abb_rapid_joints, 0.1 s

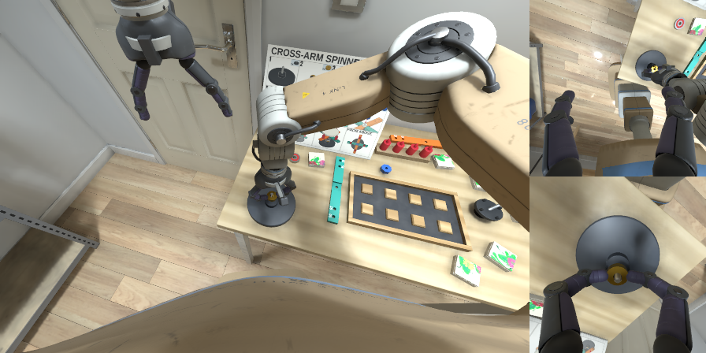R joints 94 -7 -118 83 -62 7 81, 356 -42 47, 0 0 -100, -18 98 0, 23, tips 0 -21 130, 0 19 130. L joints 138 4 -118 86 -70 48 -101, 393 119 337, 0 0 -100, 0 -100 0, 126, tips 0 75 146, 0 -74 147. Torso joints 527. Base. Camera 90 -4 583, 54 -4 -84, -6 -100 0
T_ROB_R: MoveAbsJ [94.1,-7.3,-118.1,82.9,-62.0,6.5,80.7], vmax, fine, tool0;
T_ROB_R: g_MoveTo 23.1;
T_ROB_R: Set_thumb [0.0,-20.7,129.8];
T_ROB_R: Set_index [0.0,19.1,130.2];
T_ROB_L: MoveAbsJ [137.8,4.4,-117.9,86.5,-70.4,47.9,-101.3], vmax, fine, tool0;
T_ROB_L: g_MoveTo 126.1;
T_ROB_L: Set_thumb [0.0,74.6,146.0];
T_ROB_L: Set_index [0.0,-74.0,146.6];
Set_torso [527.4];
Set_base [0.0,0.0,0.0];

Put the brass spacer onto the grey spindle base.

T_ROB_R: MoveAbsJ [92.3,-7.9,-119.1,81.2,-61.1,5.6,79.8], vmax, fine, tool0;
T_ROB_R: g_MoveTo 8.5;
T_ROB_R: Set_thumb [0.0,-14.4,127.2];
T_ROB_R: Set_index [0.0,8.7,125.6];
Set_base [0.1,0.0,0.0];
